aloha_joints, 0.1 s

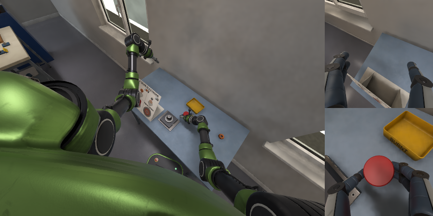R joints -13 9 63 56 -58 40, 584 -15 899, 57 23 -79, 38 -92 1, 49, tips 0 -33 144, 12 32 146, -12 33 146. L joints 21 42 77 38 -97 67, 771 416 1261, 57 21 -80, 5 -97 -22, 126, tips 0 75 145, 12 -74 147, -12 -74 147. Torso joints 841. Camera 97 26 1829, 45 18 -88, 38 -93 0
[0.372, 0.727, 1.338, 0.656, -1.690, 1.174, 1.00, 0.000, 0.075, 0.145, 0.012, -0.074, 0.147, -0.012, -0.074, 0.147, -0.221, 0.155, 1.105, 0.982, -1.013, 0.697, 0.39, 0.000, -0.033, 0.144, 0.012, 0.032, 0.146, -0.012, 0.033, 0.146, 0.841]

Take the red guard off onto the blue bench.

[0.372, 0.726, 1.340, 0.656, -1.691, 1.174, 1.00, 0.000, 0.075, 0.145, 0.012, -0.074, 0.147, -0.012, -0.074, 0.147, -0.220, 0.174, 1.034, 1.004, -0.981, 0.650, 0.27, 0.000, 0.002, 0.130, 0.012, 0.003, 0.137, -0.012, 0.003, 0.137, 0.841]
